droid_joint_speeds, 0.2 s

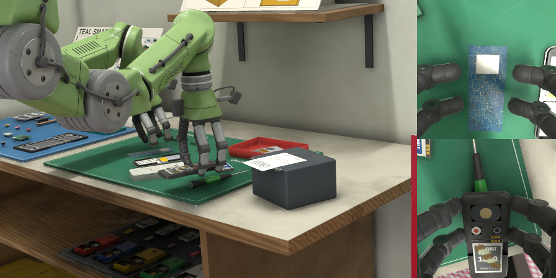R joints -13 -26 75 60 126 140 -111, 451 -113 874, 0 0 -100, -35 -94 0, 44, tips 18 -30 146, 18 30 146, -18 30 146, -18 -30 146. L joints 0 -6 66 40 150 109 -149, 584 173 849, 19 -9 -98, -41 -91 0, 44, tips 18 30 130, 18 -30 130, -18 -30 131, -18 30 130. Torso joints 708. Base. Camera -464 -1050 1245, 69 69 -24, 69 -72 -7

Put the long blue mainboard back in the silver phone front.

[0.00, 0.00, 0.00, 0.00, 0.00, 0.00, 0.00, 0.77, 0.000, 0.000, 0.000, 0.000, 0.000, 0.000, 0.000, 0.000, 0.000, 0.000, 0.000, 0.000, -0.01, 0.01, -0.07, 0.00, 0.04, -0.08, 0.04, 0.65, 0.000, 0.000, 0.000, 0.000, 0.000, 0.000, 0.000, 0.000, 0.000, 0.000, 0.000, 0.000, 0.000, 0.000, 0.000, 0.00]
